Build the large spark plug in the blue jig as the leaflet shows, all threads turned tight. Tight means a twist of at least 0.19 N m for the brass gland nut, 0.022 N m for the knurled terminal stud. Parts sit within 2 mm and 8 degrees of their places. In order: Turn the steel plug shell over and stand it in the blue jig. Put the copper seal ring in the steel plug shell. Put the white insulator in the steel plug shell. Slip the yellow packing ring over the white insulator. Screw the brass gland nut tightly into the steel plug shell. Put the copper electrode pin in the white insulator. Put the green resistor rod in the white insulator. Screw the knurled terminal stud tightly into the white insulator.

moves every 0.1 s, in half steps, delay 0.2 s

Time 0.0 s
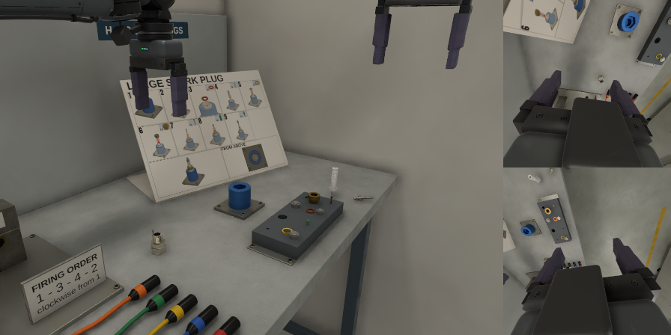C521 R561513396500600500583500444094e517468318 L455539429500600500583500444094e401489356

hold
R499502496502498498500 L502502496
R493504489506496497460 L505504491502500498460
R487506478511494493460 L509508481504498497460
R480510469515492490460 L512512473506496497460
R473514458520490486470 L517514464508496497460
R468514451526486485500 L519518460511496495466
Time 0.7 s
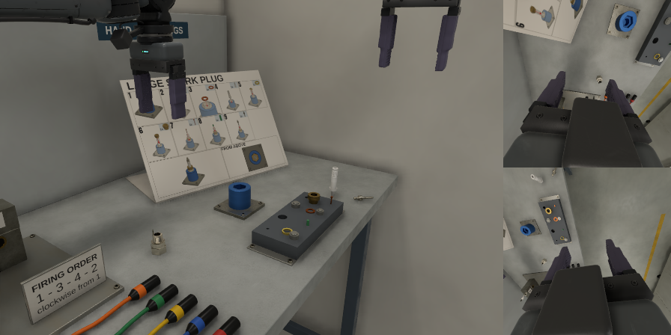C521 R559513393504600506585500447062e514473313 L456540426502600502583500445072e400489354

R465514447528484484500 L520520456513496494500
R465514447526484483500 L520520454513496494500
R465514447526484483500 L522518454511496493500
R465512447528484484500 L524518455511496493500
R465512447528486484500 L522518454511496495500
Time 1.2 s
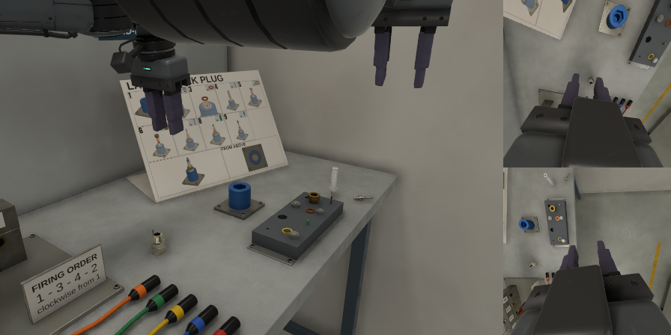C521 R550517379516594532591498459039e500489288 L462545414506599513586502448030e392492346

R465512447529486482500 L520520454511496493500
R464512449529484482500 L524518457511496493500
R463512447528484484500 L522518454511494493500
R465510447528486484500 L522518458511494493500
R463510445528484484500 L522518454511496493500
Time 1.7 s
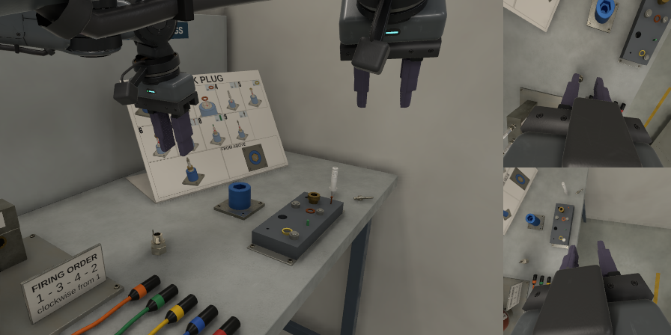C521 R539521364524578558596492472039e477492262 L468550401511596524588502452030e384492345

R463510447528484484500 L522518454513496496500
R461510446528484484500 L522518454513496496500
R461508446529484482500 L522518456511496493500
R461508444529484482500 L522518454511496493500
R461508444528484484500 L522518454511496493500
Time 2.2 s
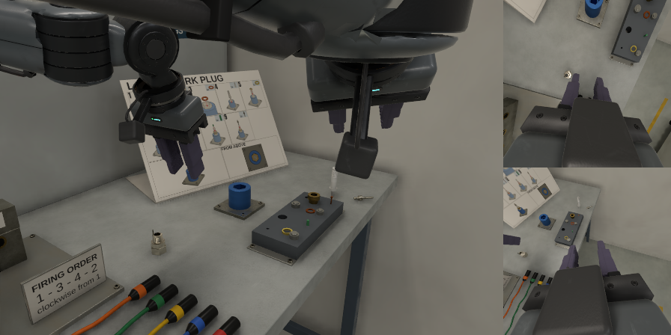C521 R529523349524555580597482483039e460484239 L474555389515592536590503457030e380491351

R461508444530484484500 L522518456511496493500
R461508444530484484500 L522518454511496495500
R461506444529484482500 L522518454511496495500
R461506444529486482500 L524516455511494493500
R459508442528484484500 L520518454511494493500
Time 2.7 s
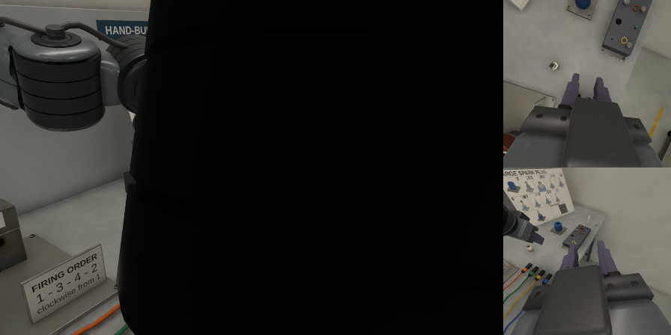C521 R517525334518528594595470491039e457473221 L480560376518587546592502460030e387491354

R457508442528484484500 L520518454511496495500
R459506440530484484500 L522516454513496496500
R461506444528486484500 L522514458511496495500
R466506453524488485500 L519512464509496495500
R474504466517490490500 L512510473507498495500
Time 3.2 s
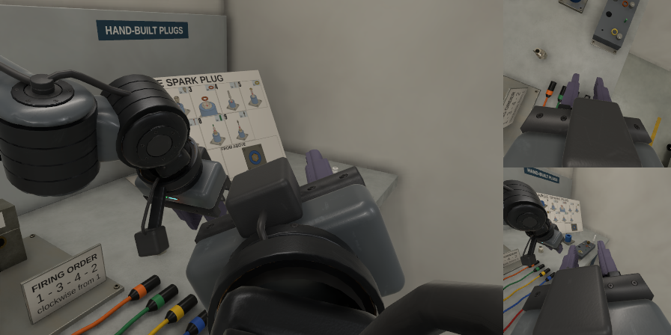C521 R505528316505497600589455494039e468468210 L487566363521580557594501465030e401491345

R483502476511492493500 L509508481504498497500e518498486
R490502487506496497500 L503504490
R497500496 L502500498502500500500
hold
hold
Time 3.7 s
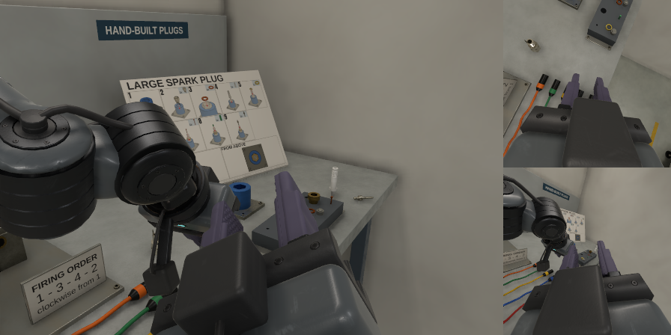C521 R501529310499487599587450494039e475469208 L489567358521577561594500467030e405490341

hold
B501499503
B503498511
B506496522
B510493534
B513491544
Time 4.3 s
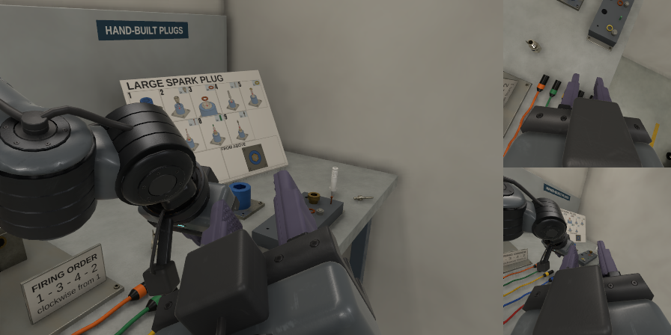C521 R501529311497487599587451496039e479468210 L488567360520576561595500469030e405490341

B516489553
B518488560
B520487567
B521486572
B522486575
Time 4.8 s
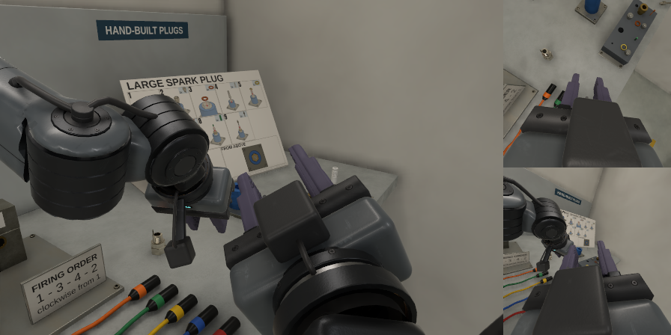C521 R505528326480487597586450511039e499469222 L484567372510576564599500485030e405490339

B523486576
B523486576
B522486575
B521486572
B520487567
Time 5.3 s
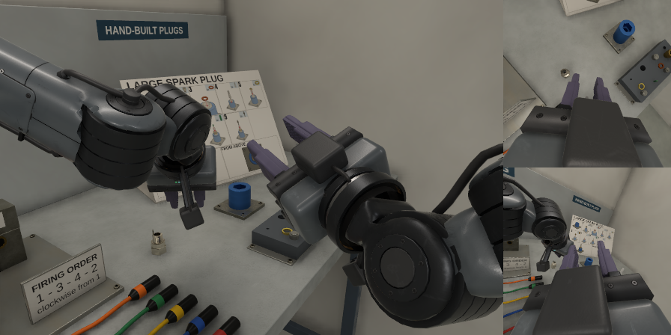C521 R504528355451487586578450537039e534469257 L470567392489576564599500517030e406490336

B518488560
B516489553
B513491544
B510494534
B506496523
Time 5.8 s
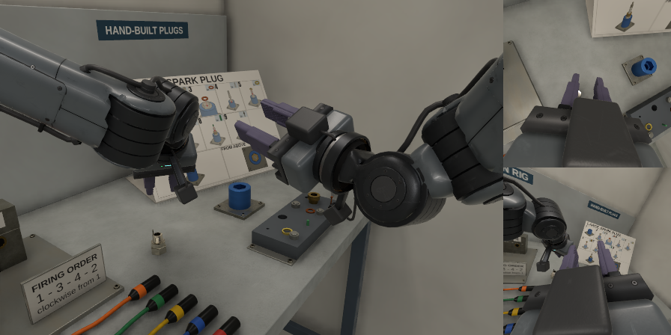C521 R499528375433487573568450554039e548469282 L458567403476576560592500538030e407490334

B503497512
hold
hold
R500500500
hold
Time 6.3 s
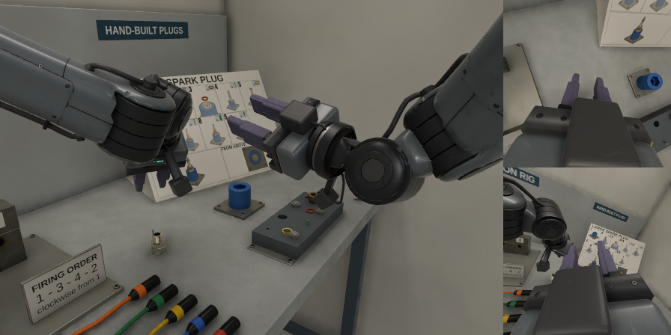C521 R496528381427487568564450559039e552469292 L453567406471576558589500545030e407490334

hold
R500504500 L500504500
R500518500e500518500 L500518500e500518500
R500532500e500534498 L500532500e498536500
R498538500e500540498 L498538500e498542502
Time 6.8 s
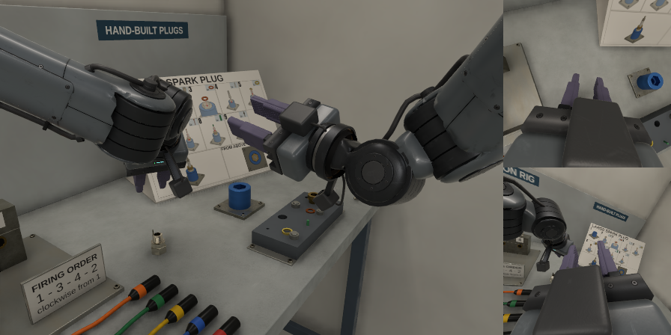C521 R496530381428487568564450559039e552470292 L453569406471576558589500545030e408492334

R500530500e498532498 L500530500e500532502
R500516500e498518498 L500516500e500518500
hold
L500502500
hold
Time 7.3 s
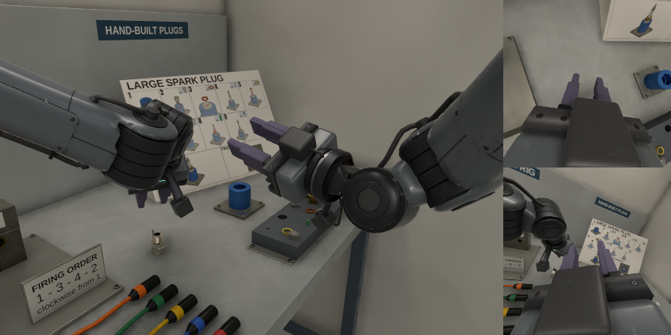C521 R496537381428487568564450559039e552477292 L453575406471576558589500545030e407499334

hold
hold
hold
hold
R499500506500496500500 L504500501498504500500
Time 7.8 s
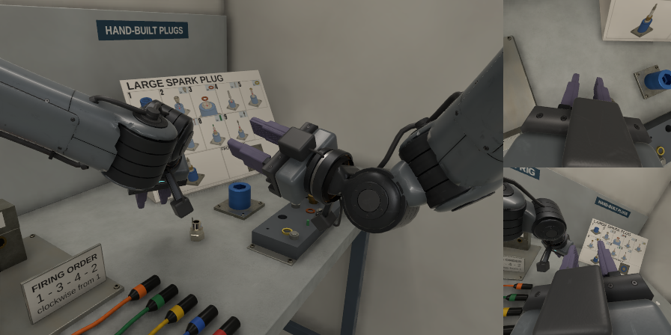C521 R496537381428487568564450559039e552477292 L453576406471576558589500545030e408499334

R498498514500492500500 L508500501496510499500
R497494526502484502500 L514500504494516499500
R494492533501478504500 L520502505492520499500
R494490544503474504500 L528502506490526499500
R494490548503470504500 L530504504488530500500
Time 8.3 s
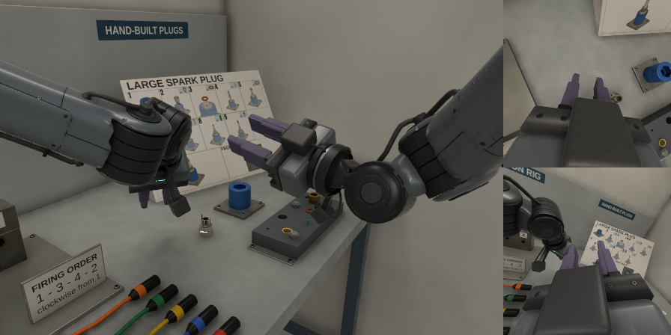C521 R495536386421485559558451565039e557480299 L456576406478579557594501535030e405499333

R494488550504468502500 L530504504486532500500
R494488550502468502500 L532502504486534498500
R494490550501468504500 L530504502486534498500
R494490550503468504500 L528504502486532498500
R496488550503468504500 L530502504486532498500
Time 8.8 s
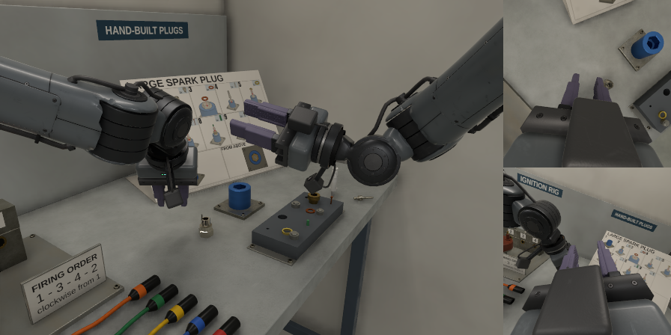C521 R494533398409481536541451577039e566484320 L463577407493585552600504507030e400499333

R496488550503468504500 L530504502486532498500
R496490548504468502500 L528506502488530498500
R496490546504470502500 L524508501490526499500
R497490542502472502500 L520512501490522499500
R497492536502476502500 L516514500492516499500
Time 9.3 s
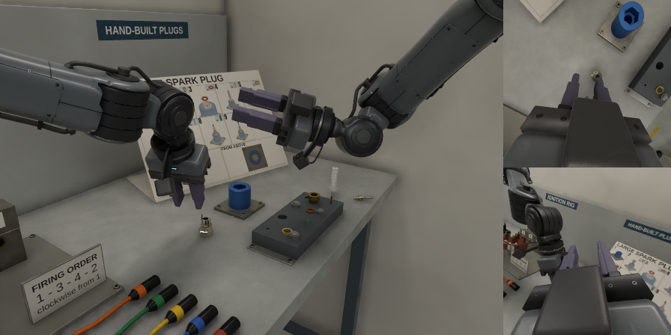C521 R493530411403476506518450585039e570483356 L471578408507591541597502478030e400500332

R498494528502482502500 L508514501496510499500e505498509
R500496516502486502500 L504512501
R499500506 L500508498
R500500502
hold
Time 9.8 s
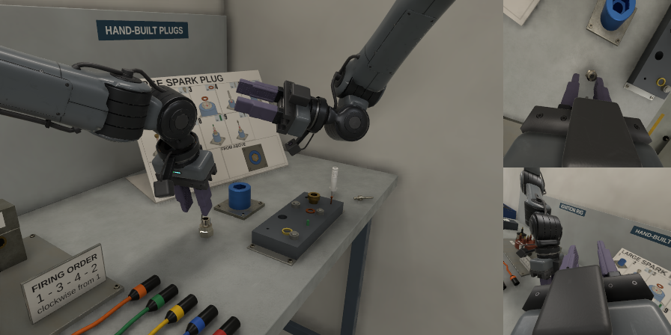C521 R493528420404474489504448585039e565474384 L474581408512593536595501467030e403499334

hold
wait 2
L500502500
hold
hold
R505494507498498500500 L502498502500504498500
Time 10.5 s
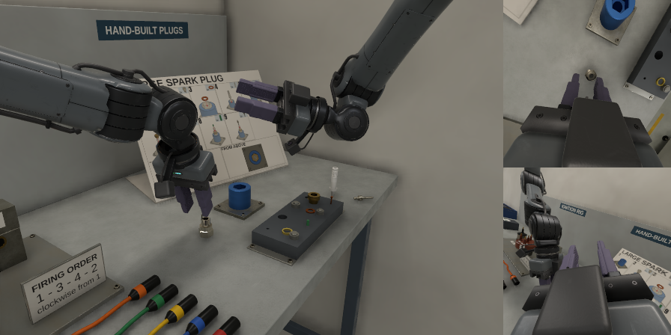C521 R492528420404474489504448586039e565474384 L474582408512593536595500467030e403499334

R514488518 L502496502500510498500
R526476534498496498500 L504496502500516500500
R534468545496492498500 L508496503500520500500
R543458558494492499500 L511494507500526500500
R546454564492492499500 L509492507500530500500
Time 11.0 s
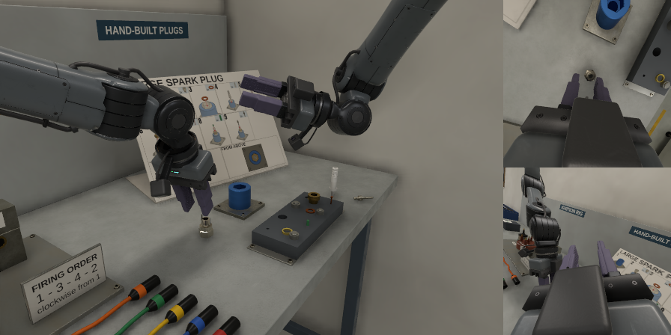C521 R496524425404475486501450587039e566469389 L475581408516593534591500459030e402499334

R543458558494492499500 L511492506500532500500
R536464549496492499500 L511492506500532500500
R526474536496494499500 L509496505498530500500
R515482524 L510500503498526500500
R507492511498500500500 L508504503500520500500
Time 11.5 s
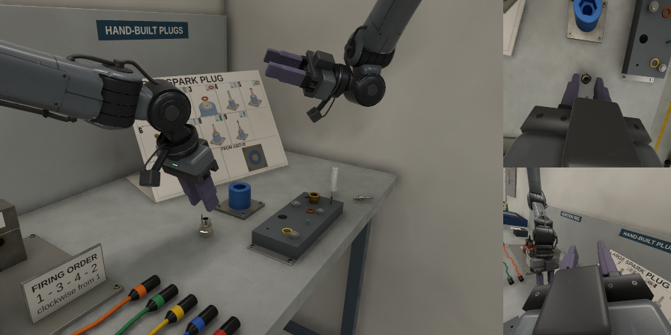C521 R507514439405475481494454589039e565461398 L478579410524593529578500437030e401498337

L504510502500514500500
L502512500500508500500
L500510500500504500500
L500506500
hold
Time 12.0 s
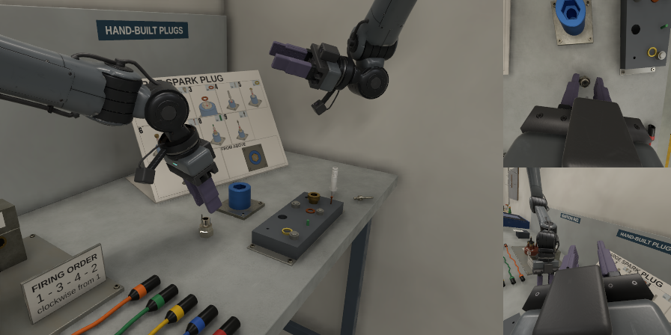C521 R509512442405475480493456589039e565459399 L479581410528593524565500424030e402497341

hold
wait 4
L500504500
L500510500
L500516502
L500518502
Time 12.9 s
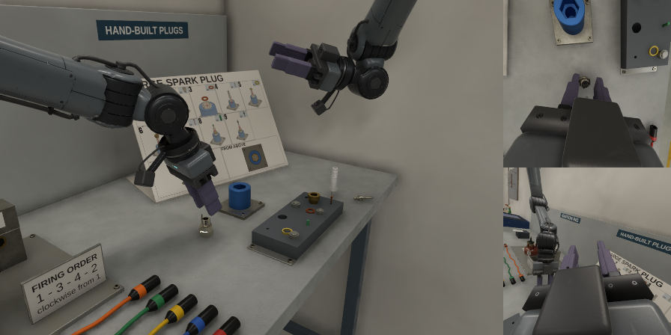C521 R509512442405475480493456589039e565459399 L479582410529593524565500424030e402497341

L500520500
L502520498
L502516500
L500510500
hold
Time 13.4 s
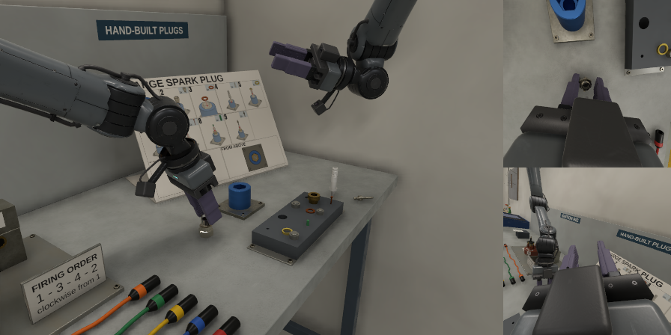C521 R509512442405475480493456589039e565459399 L479587411529593524565500424030e404497342

L500502500
L500502500500500500479
L500500500
hold
hold
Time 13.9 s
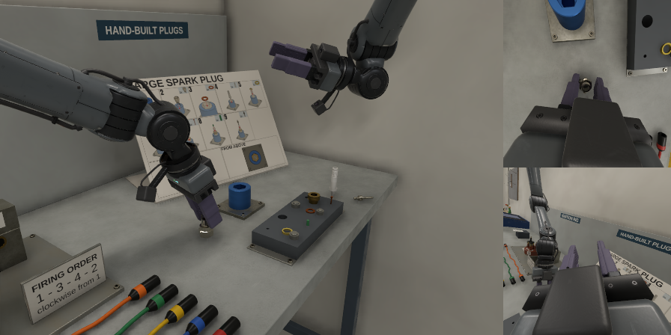C521 R509512442405475480493456589039e565459399 L479589411529593524565500424030e405497343

hold
hold
hold
hold
L500492500
R498502500 L500484502500500498500
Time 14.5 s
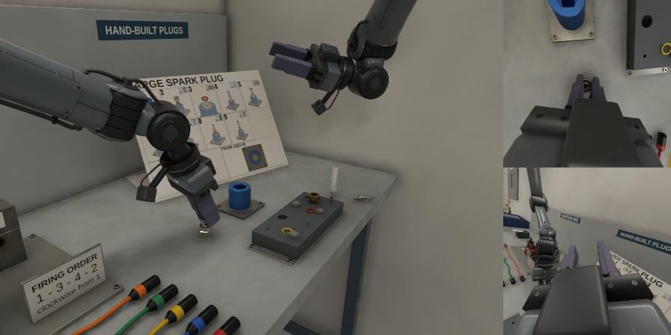C521 R509512442405475480493456589039e565459399 L479588411529593524565500424017e405497342

R494504499 L501472506501500494500
R492506497 L501460510504500488500
R492506497 L502450514505500480500
R492508497 L506442519507502475500
R490508499 L507438525508502469500
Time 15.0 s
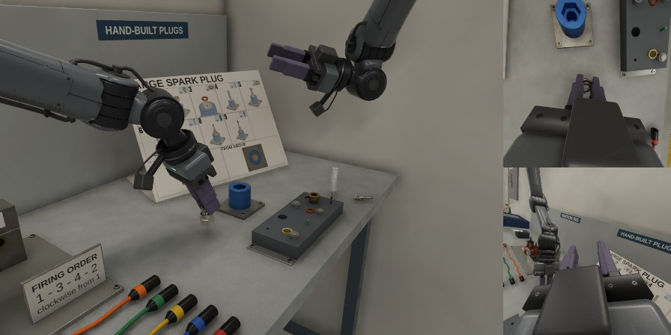C521 R508513442405475480493456589039e564460399 L480581412535590526565497424017e402497340

R490508499 L507436527509502465500e471502490
R490508499 L507436527509502465500
R490508499 L505436527509502465500
R490506499 L507434525509502463500
R490506499 L505434527511502465500
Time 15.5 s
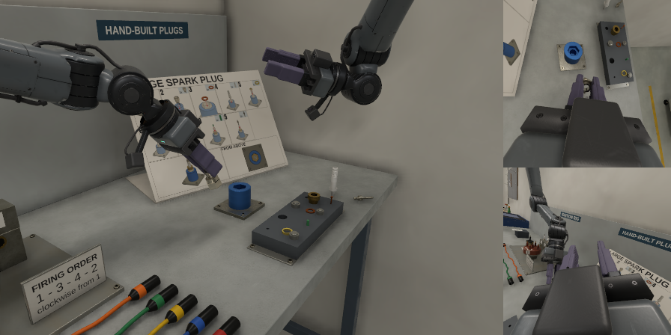C521 R505515441405475480493456589039e562461399 L481564419560573531561483422017e394498337

R490508497 L505434527511502465500
R490508497498498500500 L505434527509502465500
R492508499 L503434527509504465500
R490506499 L503432527511504463500
R490508499 L503432527511502463500
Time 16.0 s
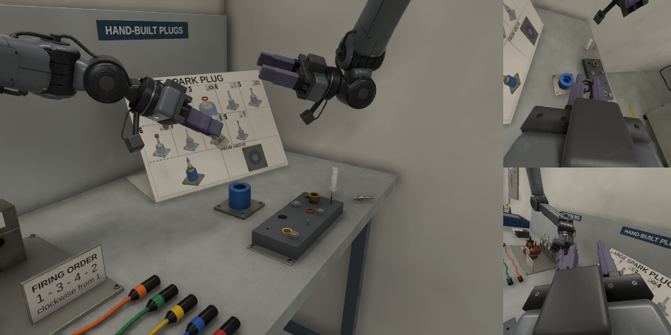C521 R503517440405475480492457590039e560463399 L483545426582546535551471419017e391498337

R490508497 L503434525509502465500
R490506499 L501432526509502465500
R490506499 L501434524509502465500
R490508497 L505442523508502469500
R490508497 L509448521508502473500
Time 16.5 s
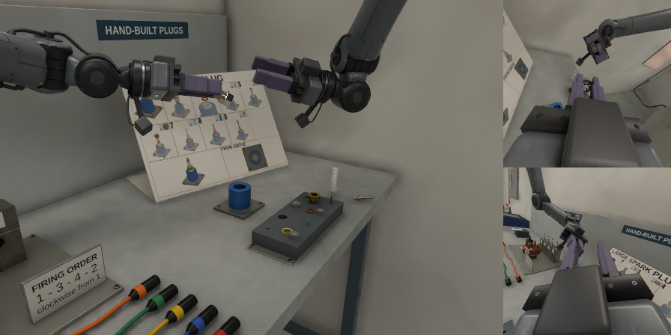C521 R500519440405475480492457590039e558464400 L483526433593512536538463415017e392497341

R492506499 L514462518505500478500
R494506499 L516478514504500486500
R496506499 L517490508503500492500
L513498506
L508502501
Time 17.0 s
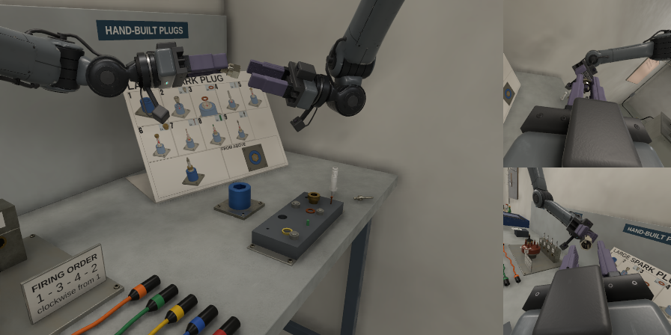C521 R498521439405475480492457590039e557466400 L486516438593491535529461413017e396495347

hold
hold
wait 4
R494500497
R490498497500500502500
R484496496
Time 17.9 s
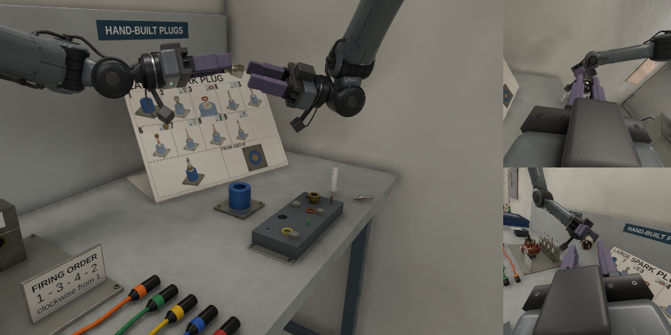C521 R498521439405475480492457590039e556466400 L488516438593491535529461413017e397495348

R482496496
R484496496
R490498497
R496498499
hold
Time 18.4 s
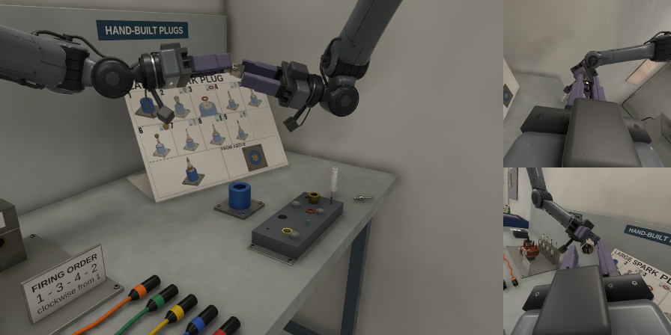C521 R493520438406474480493457590039e557467399 L488516438593491535529461413017e397495348

hold
R500500500500500500479
hold
hold
hold
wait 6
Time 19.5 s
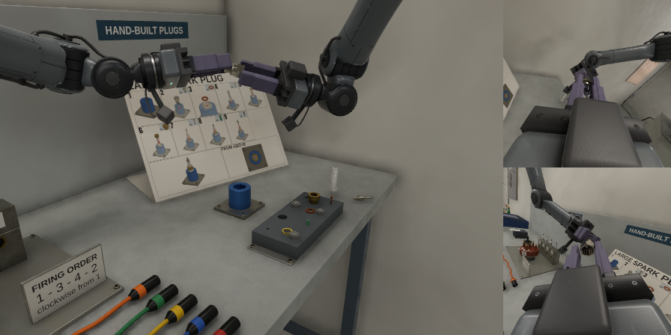C521 R493520438406474480493457590026e557467399 L488516438593491535529461413017e397495348

hold
hold
L500498502500500500516
hold
hold
L500500500
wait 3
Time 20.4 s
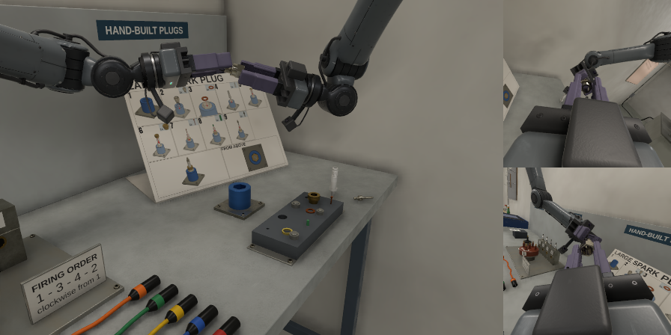C521 R493520438406474480493457590026e557467399 L488516439593491535529461412031e397495348

hold
R504502501 L494500497
R508506503500500498500 L486502496
R510512503501500492500 L477508493498500504500
R508516503502502484500 L471514492497500510500
R504526501501502476500 L465522489494500517500
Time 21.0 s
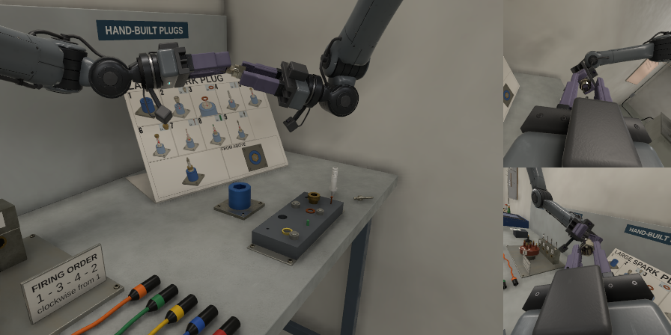C521 R494521438405475480492457590026e556467399 L486516438593491535529461413033e396495348

R502532500502502470500 L461530489491500523500
R496534499504504466500 L461538491488500527500
R494534499505504464500 L463542493488500531500
R494534497503502464500 L465544491487500535500
R494536499503502464500 L465544493487500535500
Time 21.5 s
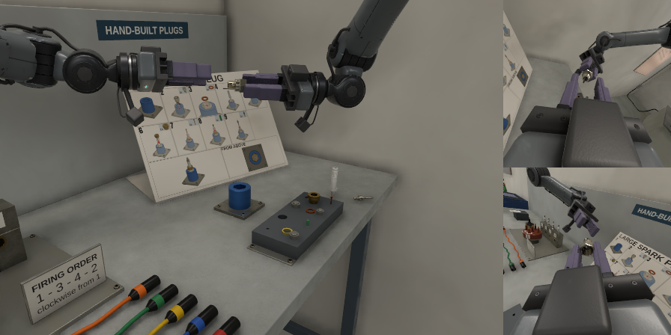C521 R494529439402501482483458589026e563465395 L476524435593513535537461416033e386496342

R494536499505504462500 L465544493488500533500
R496534501505504462500 L463542491488500533500
R498534502505504464500 L461542491487502535500
R496534501505502464500 L461542493487502535500
R498534500503502462500 L461542493488500533500
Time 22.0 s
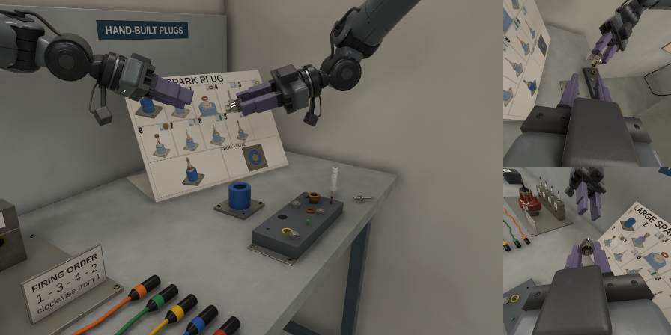C521 R493539438408536485471463588026e571466388 L465536433583546531549465420033e379494343

R498534498503504462500 L461542489488500533500
R498534498505504464500 L459542491487500535500
R498534500505504464500 L459542491485500534500
R500532500505502462500 L459542491486500532500
R500532500503502464500 L459538491488500533500
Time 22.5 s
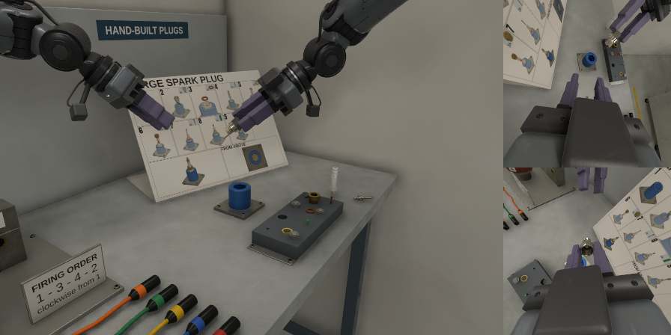C521 R492547438423563489463470588026e573465387 L455547431566571525558473423033e376492347

R498532500503504464500 L459538491487500535500
R500532498505504462500 L459538491487500535500
R502530500505502462500 L457538490487500535500
R500530500503502464500 L457538490487500535500
R500528500503502464500 L457536490488500533500
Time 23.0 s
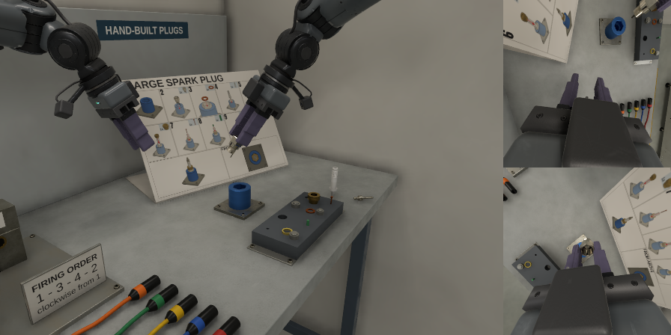C521 R492556438450586494457481588026e569466390 L444558428540591515566483426033e377489354

R502528498505504464500 L459536491488500533500
R502530498505504464500 L463532489488500531500
R502530498502502466500 L469524492491500525500
R500524500502502472500 L476518495494500517500
R500522500503502478500 L484512498494500511500
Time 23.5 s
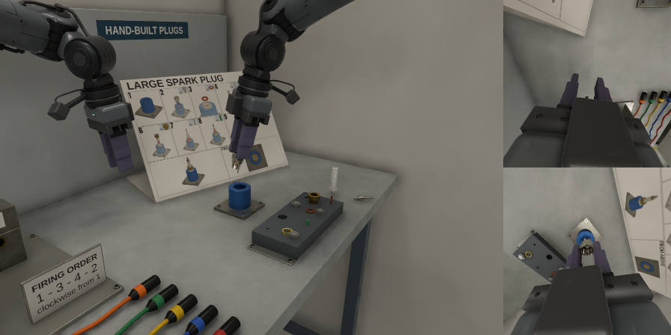C521 R493565438482598498455493589026e558469396 L432568425510599504569496428033e382485362

R502518500502500486500 L494506497497500506500
R500514498501500492500
hold
hold
hold
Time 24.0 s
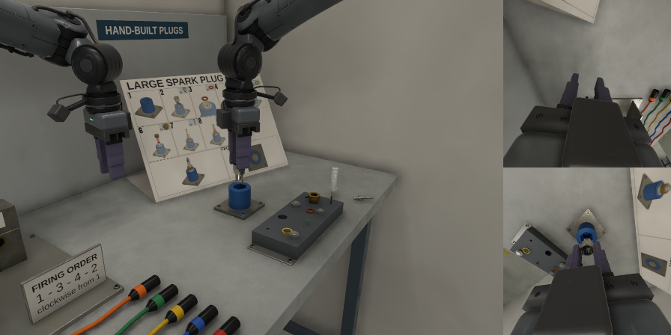C521 R493571438500600500456500590026e549471399 L429571425500600500569500428033e385484365

hold
R500500500
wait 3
R500504500
R502506500
R500508500
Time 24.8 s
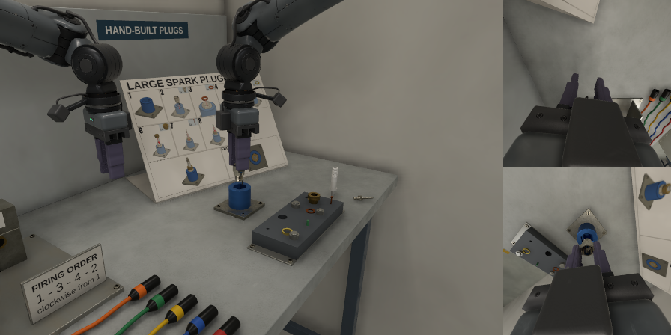C521 R493571438500600500456500590026e548472399 L429571425500600500569500428033e385484365

R500510500
R500510500
R500510500
R500510500
R500510500
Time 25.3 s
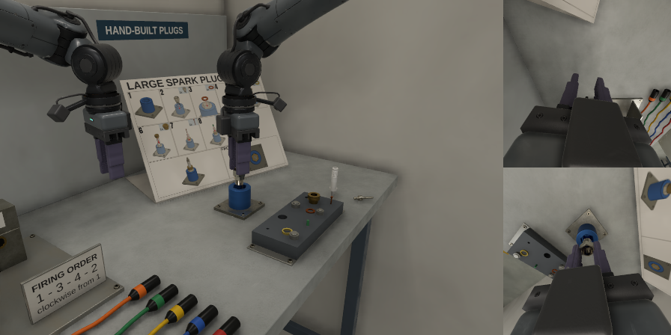C521 R493574438500600500456500590026e548472399 L429571425500600500569500428033e385484365

R500510500
R500510500
R500508500
R500508500
R500510500
